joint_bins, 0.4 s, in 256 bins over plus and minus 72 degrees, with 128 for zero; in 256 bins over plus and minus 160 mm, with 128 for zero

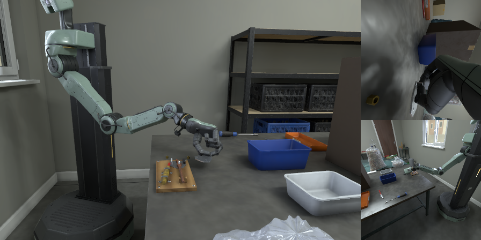R joints -83 42 70 -18 -51 -40, 259 813 45, 69 34 -64, -35 93 11, 0, tips 22 46 128, 26 64 130, 8 54 76, -13 51 67. Torso joints 415. Base. Camera 1058 903 361, -94 -26 -22, -26 96 1

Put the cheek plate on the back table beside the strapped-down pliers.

127 128 120 125 136 132 0 128 128 128 128 128 128 128 128 128 128 128 128 128 128 128 128
